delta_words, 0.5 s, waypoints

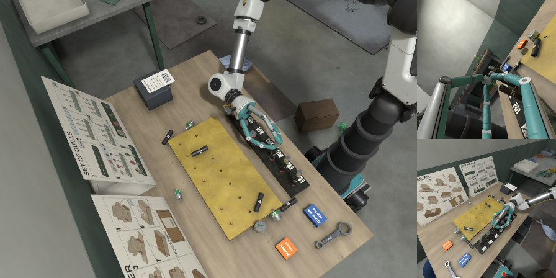R 188 813 448, 59 3 -80, -1 100 3, 18, tips 0 -13 199, 14 9 200, -13 9 199. Base. Camera 946, -3 87 50, 100 4 0

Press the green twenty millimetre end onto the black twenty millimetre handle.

R left 1 down 15 tipaway 2 close 15t500506498i484494495m515495495 B500500500
